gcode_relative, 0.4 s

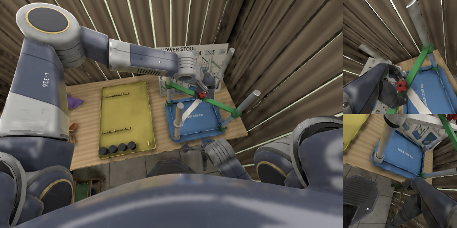R 167 -170 927, -40 2 -92, 88 -26 -39, 96, tips 15 -12 123, 21 106 124, 4 106 125, -13 107 122, -28 104 102. L 421 -185 1068, 0 1 -100, -45 89 1, 45, tips 15 -17 124, 24 -77 125, 6 -76 125, -10 -40 66, -21 -39 60. Base. Head -6 64. Camera 94 -8 1565, 44 -5 -90, -11 -99 0

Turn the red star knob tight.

T1 G91 G1 X0.1 Y0.4 Z0.1
T2 G91 G1 X0.4 Y0.9 Z0.3 A-0.1 B-0.6 C36.2 S36.4
T2 M100 (thumb) 0.0 -5.2 0.0
T2 M100 (index) 0.0 4.1 0.0
T2 M100 (middle) 0.0 4.1 0.0
